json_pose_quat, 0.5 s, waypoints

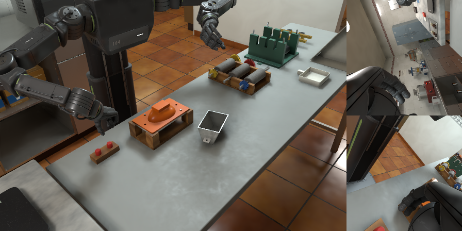R 380 -292 104, 0 0 -100, -42 91 1, 33, tips 13 17 104, 20 62 105, 6 63 105, -8 34 56, -18 33 50. L 521 110 322, 92 -5 -40, -8 95 -31, 25, tips 13 -20 104, 18 -59 105, 4 -58 106, -10 -59 102, -23 -60 92. Base. Camera 1179 -634 761, -63 50 -59, 65 76 -4
{"right": {"position": [0.380, -0.292, 0.104], "rotation": [0.001, 0.216, -0.976, -0.003], "gripper": 0.033, "thumb": [0.013, 0.017, 0.104], "index": [0.020, 0.062, 0.105], "middle": [0.006, 0.063, 0.105], "ring": [-0.008, 0.034, 0.056], "little": [-0.018, 0.033, 0.050]}, "left": {"position": [0.521, 0.110, 0.322], "rotation": [0.539, -0.119, 0.827, -0.109], "gripper": 0.025, "thumb": [0.013, -0.020, 0.104], "index": [0.018, -0.059, 0.105], "middle": [0.004, -0.058, 0.106], "ring": [-0.010, -0.059, 0.102], "little": [-0.023, -0.060, 0.092]}, "base": [0.000, 0.000, 0.000]}

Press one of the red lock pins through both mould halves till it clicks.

{"right": {"position": [0.380, -0.294, 0.041], "thumb": [0.013, 0.016, 0.104], "middle": [0.006, 0.061, 0.105]}, "left": {"rotation": [0.540, -0.117, 0.827, -0.105], "gripper": 0.026, "thumb": [0.013, -0.020, 0.105]}}
